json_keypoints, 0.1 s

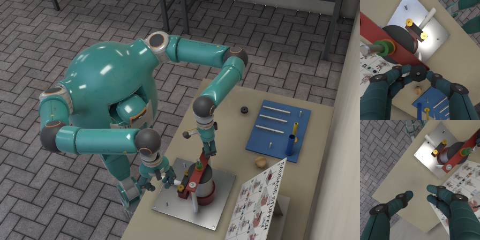R 546 -131 351, -1 0 -100, 26 96 0, 27, tips 0 -22 145, 12 22 147, -12 21 147. L 462 128 220, 0 1 -100, -92 38 0, 24, tips 0 19 145, 12 -24 146, -12 -20 146. Base. Camera 1176 -390 1463, -55 32 -77, 60 79 -10
{"right": {"points": [548.2, -131.1, 471.1, 540.2, -153.7, 351.2, 552.6, -108.5, 351.0], "thumb": [0.0, -22.4, 145.3], "index": [11.5, 21.7, 146.9], "middle": [-11.5, 21.5, 147.0]}, "left": {"points": [461.6, 127.6, 340.4, 441.7, 136.7, 220.4, 482.5, 119.9, 220.5], "thumb": [0.0, 19.0, 145.0], "index": [11.5, -24.2, 146.3], "middle": [-11.5, -20.3, 146.3]}, "base": [0.0, 0.0, 0.000]}

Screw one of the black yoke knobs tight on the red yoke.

{"right": {"points": [547.4, -131.6, 471.2, 539.4, -154.4, 351.3, 552.0, -108.8, 351.2], "thumb": [0.0, -22.7, 145.4], "index": [11.5, 21.4, 147.0], "middle": [-11.5, 22.1, 147.3]}, "left": {"points": [460.0, 125.9, 341.4, 448.7, 135.5, 221.5, 471.8, 117.6, 221.4], "thumb": [0.0, 0.4, 137.0], "index": [11.5, -7.8, 141.3], "middle": [-11.5, -4.0, 140.4]}}
